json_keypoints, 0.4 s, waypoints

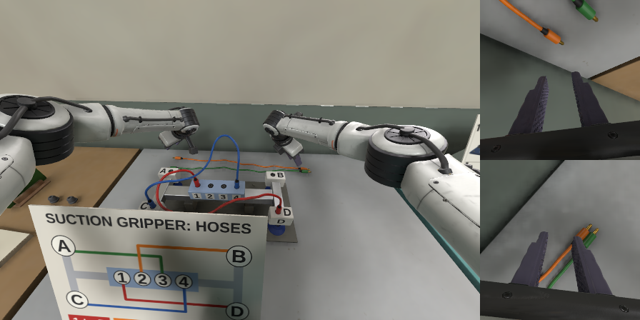R 668 -220 45, 26 -49 -83, -88 -48 0, 36. L 704 319 88, 45 55 -71, -78 63 -1, 36. Base. Head 2 43. Camera 153 3 516, 73 2 -68, 3 -100 0
{"right": {"points": [637.0, -161.4, 144.7, 693.1, -206.3, 44.5, 643.8, -233.2, 44.7]}, "left": {"points": [650.0, 253.2, 172.8, 682.3, 336.4, 87.9, 725.5, 301.4, 88.2]}, "base": [0.0, 0.0, 0.000], "head": [0.031, 0.750]}

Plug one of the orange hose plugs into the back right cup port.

{"right": {"points": [635.8, -157.8, 118.8, 692.1, -202.0, 18.5, 642.8, -229.0, 18.5]}}
